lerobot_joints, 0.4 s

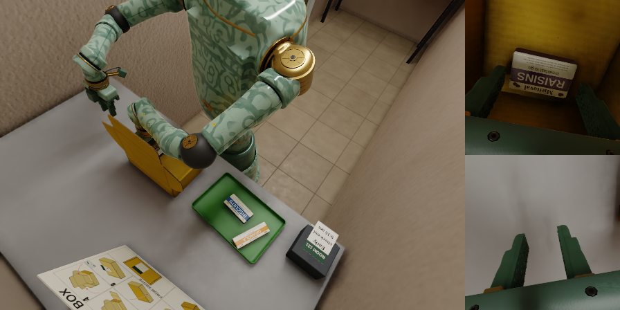R joints 55 43 -60 109 102 -120 80, 444 -210 135, 5 1 -100, -30 96 -1, 34. L joints 75 5 -105 89 94 -87 39, 380 -30 42, 1 0 -100, 97 25 1, 79. Torso joints 360. Base. Camera 540 543 876, -40 -38 -84, -78 61 9
{"right_j1.pos": 55.1, "right_j2.pos": 42.9, "right_j3.pos": -59.7, "right_j4.pos": 109.3, "right_j5.pos": 101.6, "right_j6.pos": -120.0, "right_j7.pos": 79.7, "right_grip.pos": 31, "left_j1.pos": 75.3, "left_j2.pos": 5.4, "left_j3.pos": -105.4, "left_j4.pos": 89.0, "left_j5.pos": 93.6, "left_j6.pos": -87.0, "left_j7.pos": 39.3, "left_grip.pos": 72, "t1.pos": 360.4, "forward.pos": 0.0, "left.pos": 0.0, "turn_left.pos": 0.0}

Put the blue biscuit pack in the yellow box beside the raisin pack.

{"right_j1.pos": 55.2, "right_j2.pos": 42.8, "right_j3.pos": -59.8, "right_j4.pos": 109.3, "right_j5.pos": 101.6, "right_j6.pos": -120.1, "right_j7.pos": 79.9, "right_grip.pos": 31, "left_j1.pos": 85.2, "left_j2.pos": 12.4, "left_j3.pos": -103.1, "left_j4.pos": 104.2, "left_j5.pos": 103.0, "left_j6.pos": -92.7, "left_j7.pos": 46.0, "left_grip.pos": 69, "t1.pos": 360.5, "forward.pos": 0.0, "left.pos": 0.0, "turn_left.pos": 0.0}
